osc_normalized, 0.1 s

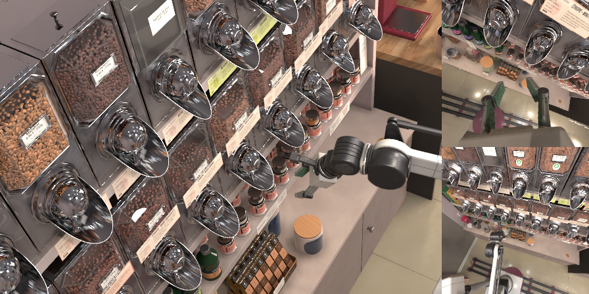R 528 86 1437, 58 0 -81, 47 -82 34, 50. Base. Camera -87 1007 2857, 47 -49 -74, -82 -56 -14

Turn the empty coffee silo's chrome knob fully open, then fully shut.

[0.027, 0.056, 0.138, -0.051, -0.086, 0.054, 0.39, 0.000, 0.000, 0.000]
